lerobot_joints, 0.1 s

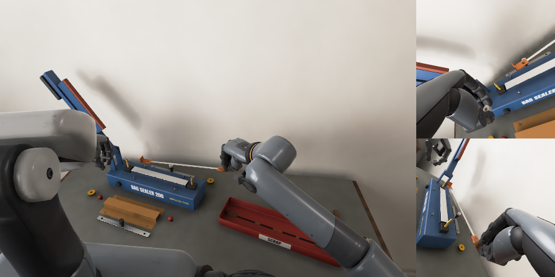R joints 11 72 -2 141 64 -56 20, 512 -179 177, 32 15 -93, 73 58 35, 0, tips 16 43 123, 24 54 124, 6 49 123, -14 43 57. L joints 30 75 -18 137 58 -84 56, 518 220 163, 4 0 -100, -100 6 -4, 8, tips 17 -34 123, 25 -59 125, 6 -59 124, -13 -41 61. Torso joints 530. Camera -93 -185 673, 83 9 -55, 10 -99 -2
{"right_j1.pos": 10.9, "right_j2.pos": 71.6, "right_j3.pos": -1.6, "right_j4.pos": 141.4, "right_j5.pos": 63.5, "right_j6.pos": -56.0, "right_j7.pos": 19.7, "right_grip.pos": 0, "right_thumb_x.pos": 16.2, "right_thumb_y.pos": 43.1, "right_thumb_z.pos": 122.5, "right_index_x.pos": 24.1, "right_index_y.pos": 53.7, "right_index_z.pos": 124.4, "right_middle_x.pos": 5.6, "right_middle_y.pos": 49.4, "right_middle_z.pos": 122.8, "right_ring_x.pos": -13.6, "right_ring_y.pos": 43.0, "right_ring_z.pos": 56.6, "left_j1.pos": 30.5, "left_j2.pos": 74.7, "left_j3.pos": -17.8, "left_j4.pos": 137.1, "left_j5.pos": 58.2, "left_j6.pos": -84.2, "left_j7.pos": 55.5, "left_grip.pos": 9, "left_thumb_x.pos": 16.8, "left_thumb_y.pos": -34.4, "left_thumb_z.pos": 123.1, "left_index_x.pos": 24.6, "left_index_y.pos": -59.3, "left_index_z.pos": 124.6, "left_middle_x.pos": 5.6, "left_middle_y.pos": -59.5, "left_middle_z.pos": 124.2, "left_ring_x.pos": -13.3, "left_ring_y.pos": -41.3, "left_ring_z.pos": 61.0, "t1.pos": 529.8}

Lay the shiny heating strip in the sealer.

{"right_j1.pos": 25.6, "right_j2.pos": 67.5, "right_j3.pos": -18.1, "right_j4.pos": 142.2, "right_j5.pos": 50.3, "right_j6.pos": -62.8, "right_j7.pos": 35.3, "right_grip.pos": 0, "right_thumb_x.pos": 20.1, "right_thumb_y.pos": 57.4, "right_thumb_z.pos": 117.0, "right_index_x.pos": 23.1, "right_index_y.pos": 41.5, "right_index_z.pos": 119.3, "right_middle_x.pos": 5.6, "right_middle_y.pos": 44.1, "right_middle_z.pos": 119.8, "right_ring_x.pos": -13.5, "right_ring_y.pos": 43.0, "right_ring_z.pos": 56.6, "left_j1.pos": 30.3, "left_j2.pos": 74.7, "left_j3.pos": -17.8, "left_j4.pos": 137.1, "left_j5.pos": 58.2, "left_j6.pos": -84.1, "left_j7.pos": 55.5, "left_grip.pos": 0, "left_thumb_x.pos": 17.1, "left_thumb_y.pos": -37.7, "left_thumb_z.pos": 121.8, "left_index_x.pos": 24.6, "left_index_y.pos": -57.8, "left_index_z.pos": 124.6, "left_middle_x.pos": 5.6, "left_middle_y.pos": -57.2, "left_middle_z.pos": 124.1, "left_ring_x.pos": -13.4, "left_ring_y.pos": -41.1, "left_ring_z.pos": 60.4, "t1.pos": 530.2}
